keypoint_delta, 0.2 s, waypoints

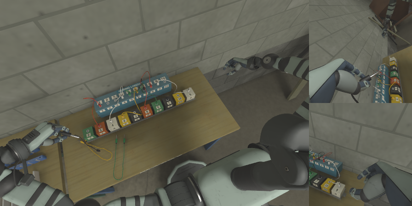R 347 725 560, -55 82 -16, -26 1 97, 16, tips 12 19 104, 13 59 105, 5 36 62, -8 34 56. L -341 524 164, 26 92 29, -44 38 -81, 3, tips 15 -28 105, 13 -50 105, 6 -38 52, -9 -36 47. Base. Camera 1915, -6 89 46, 100 6 0

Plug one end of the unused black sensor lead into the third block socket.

R500500500500500500500500500t500500500i500500500m500500499r500500500 L500500500502498504498501496t500489497i502511496m500500501r500501501 B500500500
